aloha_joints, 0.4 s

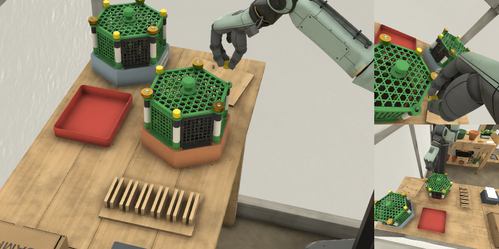R joints 69 -2 118 -5 -79 7, 255 -442 227, 0 -1 -100, 23 -97 1, 7, tips 19 43 148, 31 67 150, 8 70 149, -13 52 68. Torso joints 834. Camera 1018 432 1038, -44 -60 -67, -82 57 3
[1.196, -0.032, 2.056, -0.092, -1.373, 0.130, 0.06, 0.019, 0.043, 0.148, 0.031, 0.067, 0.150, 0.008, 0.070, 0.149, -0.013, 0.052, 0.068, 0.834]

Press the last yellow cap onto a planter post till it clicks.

[1.160, -0.067, 2.049, -0.109, -1.346, 0.167, 0.00, 0.021, 0.058, 0.144, 0.029, 0.059, 0.147, 0.008, 0.063, 0.147, -0.013, 0.051, 0.068, 0.834]
